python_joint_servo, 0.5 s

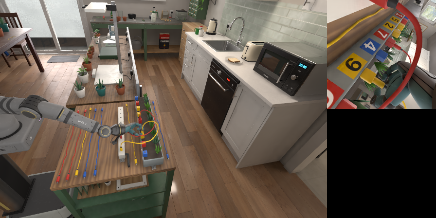R joints 22 75 13 51 -65 -30 -37, 776 -131 906, 86 -41 -31, 44 90 3, 13, tips 14 21 91, 14 58 92, 5 36 62. Torso joints 564. Base. Camera 696 -763 1595, 22 75 -63, 97 -24 6
arm.servo_j([0.391, 1.305, 0.223, 0.889, -1.131, -0.515, -0.645])
arm.gripper.move(0.013)
arm.move_thumb(0.014, 0.021, 0.091)
arm.move_index(0.014, 0.058, 0.092)
arm.move_middle(0.005, 0.036, 0.062)
torso.move(0.564)
base.move(0.000, 0.000, 0.000)

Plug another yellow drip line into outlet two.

arm.servo_j([0.423, 1.107, 0.263, 1.225, -0.903, -0.542, -0.861])
arm.gripper.move(0.012)
arm.move_thumb(0.014, 0.022, 0.090)
arm.move_index(0.014, 0.057, 0.092)
